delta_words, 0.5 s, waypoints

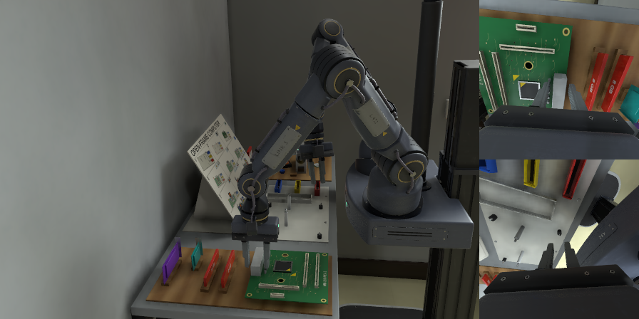R 226 588 1353, 6 94 -33, 98 0 19, 21. L 10 638 969, 0 100 0, -98 0 19, 38. Base. Camera 679, -2 35 94, 100 5 0

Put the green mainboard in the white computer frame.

R left 46 up 29 away 91 tipaway 3 ccw 2 tipleft 1 open 8 L down 1 close 38 B500500500
